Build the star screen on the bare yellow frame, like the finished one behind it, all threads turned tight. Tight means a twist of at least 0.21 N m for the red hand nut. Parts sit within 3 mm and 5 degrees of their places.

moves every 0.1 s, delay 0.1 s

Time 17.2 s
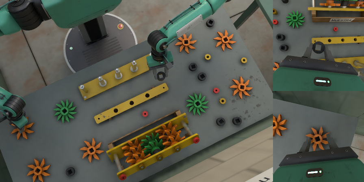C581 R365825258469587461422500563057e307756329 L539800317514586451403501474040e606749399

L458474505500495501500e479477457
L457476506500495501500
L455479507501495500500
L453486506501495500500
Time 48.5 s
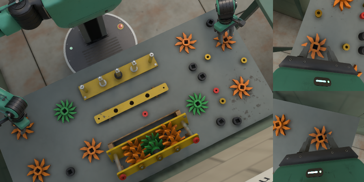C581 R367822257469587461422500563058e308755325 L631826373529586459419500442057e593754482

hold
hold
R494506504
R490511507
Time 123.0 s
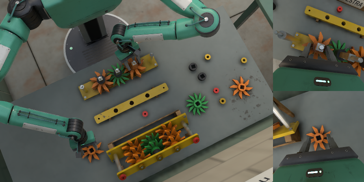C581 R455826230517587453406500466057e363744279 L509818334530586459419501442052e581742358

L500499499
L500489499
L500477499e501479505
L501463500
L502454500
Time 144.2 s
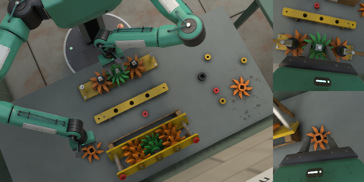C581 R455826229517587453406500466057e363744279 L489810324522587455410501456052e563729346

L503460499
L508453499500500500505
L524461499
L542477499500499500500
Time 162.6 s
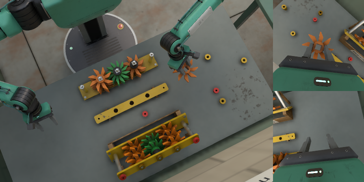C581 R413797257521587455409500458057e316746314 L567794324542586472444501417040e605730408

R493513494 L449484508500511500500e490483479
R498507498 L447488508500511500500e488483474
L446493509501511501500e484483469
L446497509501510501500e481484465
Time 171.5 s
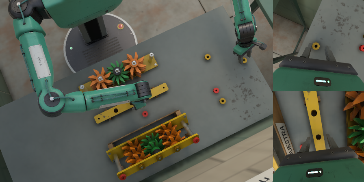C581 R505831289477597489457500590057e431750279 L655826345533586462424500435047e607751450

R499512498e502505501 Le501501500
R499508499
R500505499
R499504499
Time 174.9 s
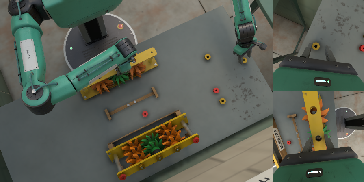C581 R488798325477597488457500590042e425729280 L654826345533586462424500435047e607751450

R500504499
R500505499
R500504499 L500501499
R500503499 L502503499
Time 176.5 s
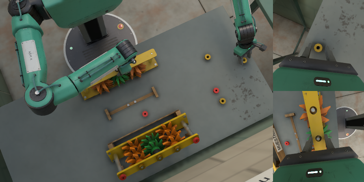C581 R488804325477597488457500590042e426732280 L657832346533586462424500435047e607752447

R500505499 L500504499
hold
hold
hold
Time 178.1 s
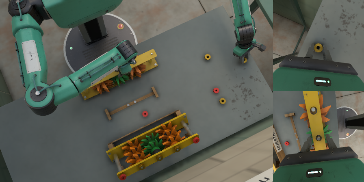C581 R488801325477597488457500590052e425730280 L656830346533586462424500435030e607752449

R513469477503491498492 L458473496
R517482470503486498500 L449477495500502500500
R519499468503484498500e498505498 L447481495501502500500
R519510469504482497500e499511497 L445483494501503500500
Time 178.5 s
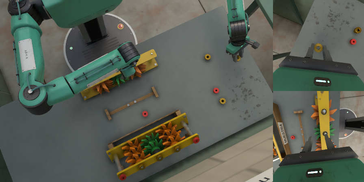C581 R493791317480597489446499584044e423728280 L641820345532586461423500436030e606752454

R518514471504482497500 L445483494500503500500
R516518473503482497500 L445483495500503501500
R516521474503482497500 L445483495500503501500
R516522475503482497500 L446483495500503500500
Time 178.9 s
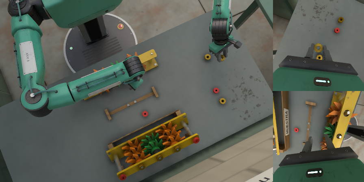C581 R502798304487599490424496565044e422736278 L615811343530586460420500440030e605751455

R515522475504482497500 L445483495500503500500e502492488
R516522475504482496500 L445483494500503500500e504489483
R516523474503482496500 L445483494500504500500e504489478
R516524473503482497500 L445483495501504501500e504487474
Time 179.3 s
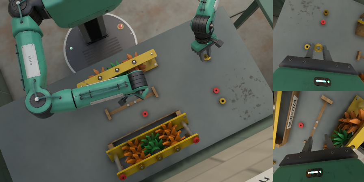C581 R509807294493600494409497542044e423744277 L592804341529586458418501443030e607747449

R518525472503483497500 L446483495501503501500
R519528470503483497500e511519502 L446483495500503500500
R519531470503484497500e512520503 L445484495500504500500
R515531475502488497500e510519503 L445483494500504501500
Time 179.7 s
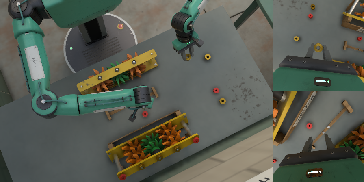C581 R517818282498600498402498518044e427753278 L568796339527586457415501448030e608740434

R510529483501493498500 L446483494500503501500
R505522490 L445484495500503500500
R502514495500499500500 L445486495500503500500e487470443
R500507498 L444489493501503500500
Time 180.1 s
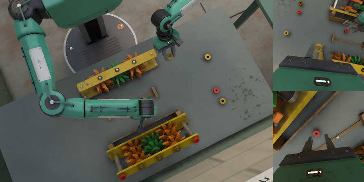C581 R521829276500600500400500509044e430759279 L545789337525586456412500452030e605729411

L444494493501502500500
L442499494500502500500
L445503496500502500500e466482437
L456509498500502501500e468489450
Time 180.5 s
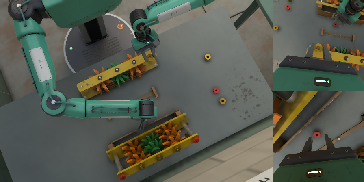C581 R521830276500600500400500508044e430759279 L521787334523586456411501454030e593720383

L469515498
L483516499
L492514499500501500500
hold
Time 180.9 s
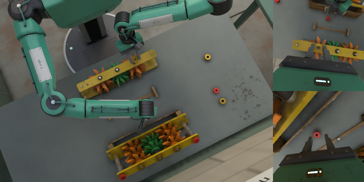C581 R521830276500600500400500508044e430759279 L510793334522587455410500456030e585720371

L499502500
hold
hold
L500501499
L499503499
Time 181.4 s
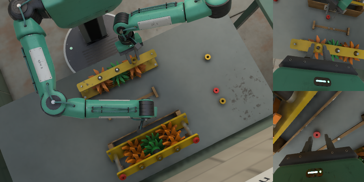C581 R521830276500600500400500508044e430759279 L509794334522587455410500456030e585721370

L499505500
L499506500
L499506499
L499506499
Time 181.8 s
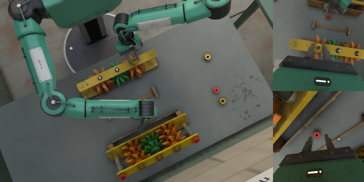C581 R521830276500600500400500508044e430759279 L509796334522587455410500456030e585722369

L499507499
L499507499
L499506500
L500506500500496500500
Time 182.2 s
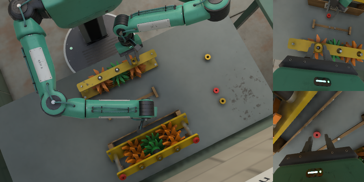C581 R521830276500600500400500508044e430759279 L509798334522587455410501456030e585724368

L500507500500491500500
R500501499 L500508500500486500500
L500509500501483500500
L500510500501482501500
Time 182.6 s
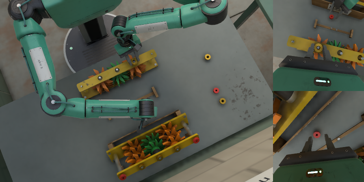C581 R521830276500600500400500508044e430759279 L509800334529586458418500443030e580725362

L500510500501482501500
L500509500501487501500
L500508500
L500508500501498501500
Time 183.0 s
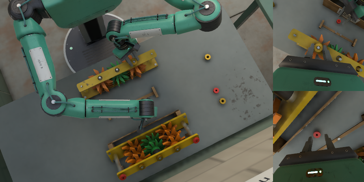C581 R521830276500600500400500508044e430759279 L509801334537586465431500428030e577726358

hold
R500501499 L500501499500500500500
hold
hold
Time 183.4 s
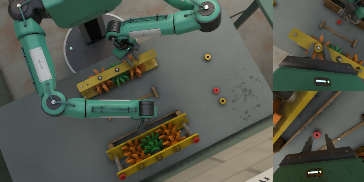C581 R521830276500600500400500508044e430759279 L509801334537586464431500428030e577726358

hold
hold
hold
L500501499500500500512
hold
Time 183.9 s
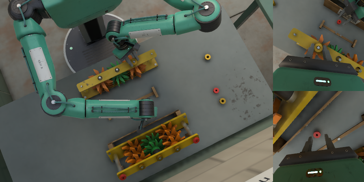C581 R521830276500600500400500508044e430759279 L509801334537586464431500428031e577726358

hold
hold
L500500499
L501490499
L504479499500500500505
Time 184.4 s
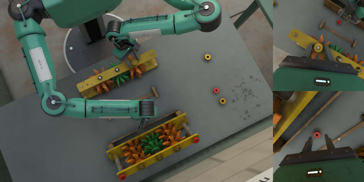C581 R521830276500600500400500508044e430759279 L509801334537586465431500428042e577726358

L517475500500501500500
L533477500500502500500
L546487501501503500500
L551497501501504500500
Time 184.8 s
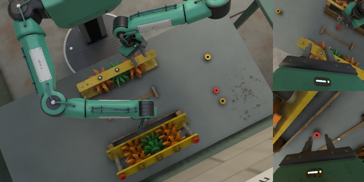C581 R521830276500600500400500508044e430759279 L519790334536586464429500429047e585721370

L551507501500505500500
L550512501500506500500
L549515502500506500500
L547517503500506500500e520523562
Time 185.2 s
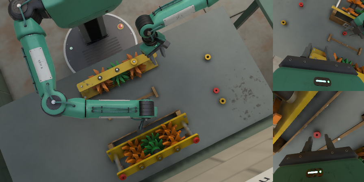C581 R521830276500600500400500508044e430759279 L544794335532586461423500436047e604731403

L547519504500506499500e515522561
L548519505500506499500
L547519506501506500500
L546520507501507500500
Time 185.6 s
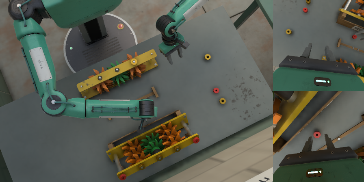C581 R521830276500600500400500508044e430759279 L565802338529586459418500443047e609741430

L546520508500507500500
L546519509500506500500
L546519510500505500500
L546519511501505500500
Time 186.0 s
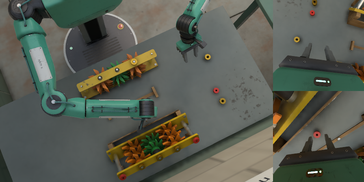C581 R521830276500600500400500508044e430759279 L585810342525587456413500451047e606750451

L546521512501505500500
L544521512500505500500
L535523510
L523524507500502499500
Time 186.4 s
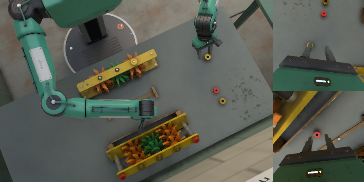C581 R521830276500600500400500508044e430759279 L603819348521587455410499456047e603754463

L513521503
L506514500
L502507500
hold
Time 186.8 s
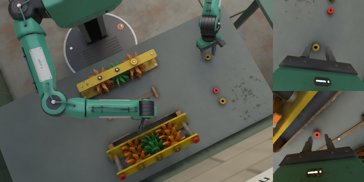C581 R521830276500600500400500508044e430759279 L607826349522587455410500457047e603755463

L499501499
hold
hold
hold
L503505500
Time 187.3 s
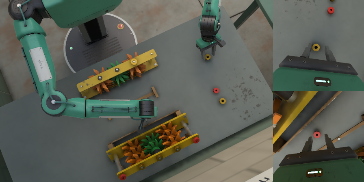C581 R521830276500600500400500508044e430759279 L607826349522587455410500457047e603755463

L506509501
L504512501
L501512499
L500511498
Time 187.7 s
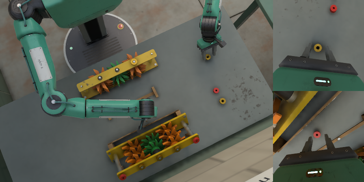C581 R521830276500600500400500508044e430759279 L609830350522587455410500457047e603755462

L500509499
L499506499
L499504499
hold
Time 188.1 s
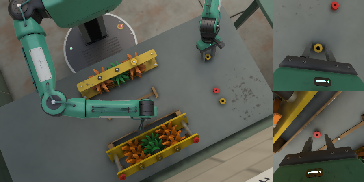C581 R521830276500600500400500508044e430759279 L609833350522587455410500457047e603755462

hold
L500500499500500500460
L500500499500500500460
L500500499500500500460
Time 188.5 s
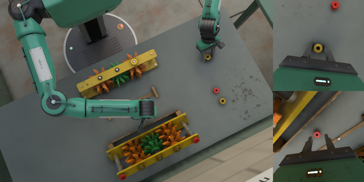C581 R521830276500600500400500508044e430759279 L609833350522587455410500457033e603755461

L499500499500500500490
L499498499500500500490
L496488498500500500490
L491476497
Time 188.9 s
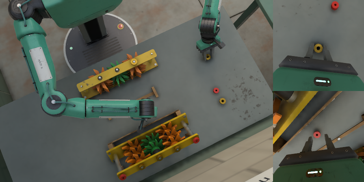C581 R521830276500600500400500508044e430759279 L609833350522587455410500457031e603755462

L477469494
L463467490
L454469487
Re501500499 L452473487e508489476
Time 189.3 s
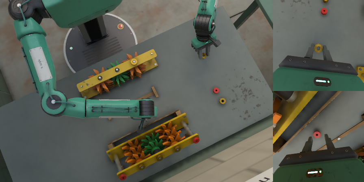C581 R521830276500600500400500508044e430759279 L594818346522586455410500457031e604753459

L451475487e508485471
L451474487
L450475487
L450475487
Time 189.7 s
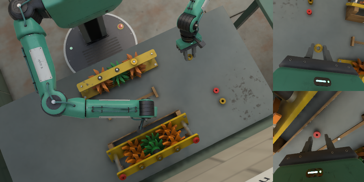C581 R521830276500600500400500508044e430759279 L574807341522587455410500457031e608747445

L451475487
L451475486e499474446
L450475486e495470443
L451476487500499500500e491468443
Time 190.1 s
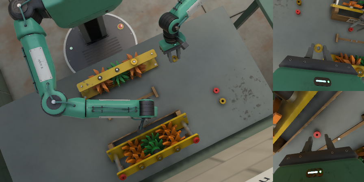C581 R521830276500600500400500508044e430759279 L553796335522587455410500457031e608736422

L450477487
L449480486
L447487486
L445493485
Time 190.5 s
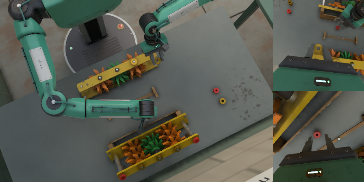C581 R521830276500600500400500508044e430759279 L531788330522587455410500456031e600724396

L444498485e462480435
L444500485e458483439
L444500485e454486443
L444501486e452490447
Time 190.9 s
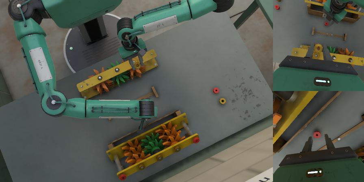C581 R521830276500600500400500508044e430759279 L510787324522587455410500456031e588718375

L445501486e450493453
L445501486e448494458
L445501486
L447502486
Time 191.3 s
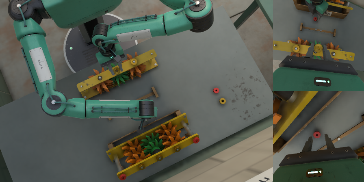C581 R521830276500600500400500508044e430759279 L484787318522587456410501456031e560714350

L457508489
L468515492
L482516495
L492513498
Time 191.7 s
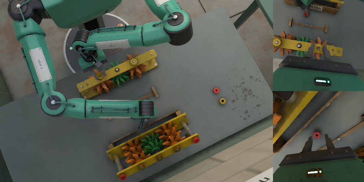C581 R521830276500600500400500508044e430759279 L469792314522587456410501456031e546717341

L499508499
hold
hold
hold
hold
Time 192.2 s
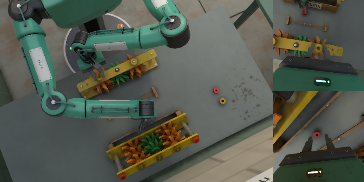C581 R521830276500600500400500508044e430759279 L469794314522587455410500456031e545718340

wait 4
L500501500
L500503501
L499505501
L499506501
L500506500
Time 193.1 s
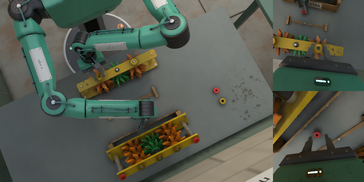C581 R521830276500600500400500508044e430759279 L469795314522587455410500456031e545719339

L500506500
L500507500
L500507500
L500506500500497500500
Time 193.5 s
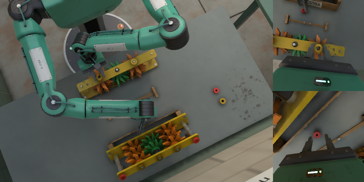C581 R521830276500600500400500508044e430759279 L469798314522587455410500456031e544721339

L500506500500493500500
L501508500500488500500
L501508500500484500500
L501510500501482500500
